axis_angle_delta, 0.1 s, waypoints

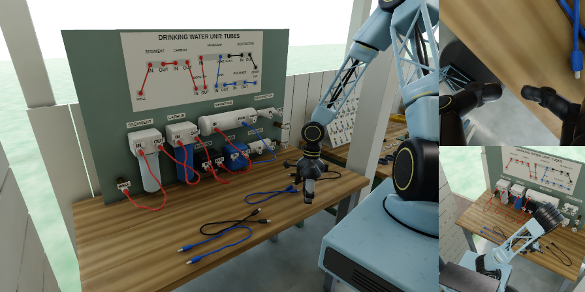R 429 -163 43, -7 10 -99, 60 -79 -12, 26, tips 0 -26 158, 30 122 159, 0 23 160, -30 122 159. Base. Camera 8 627 636, 71 -58 -39, -64 -76 -3

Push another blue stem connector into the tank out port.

position: 0.0 0.0 0.0; rotation: -0.39 -0.16 0.91 0.5; gripper: 2.6; thumb: 0.0 0.0 0.0; index: 0.0 0.3 -0.3; middle: 0.0 0.0 0.0; ring: 0.0 0.3 -0.3
base: 0.0 0.0 0.0
